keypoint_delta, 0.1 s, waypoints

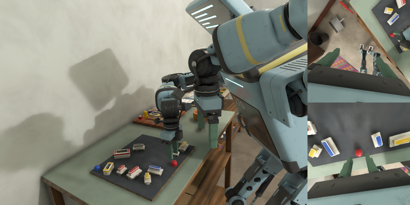R 43 471 739, 1 100 0, 55 0 83, 38. L 132 271 518, 0 100 0, -2 0 100, 110. Base. Camera 539, -3 30 95, 100 9 0

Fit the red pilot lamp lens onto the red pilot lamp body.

R500502499500499502499499502 L500500500500500499500500499 B500500500
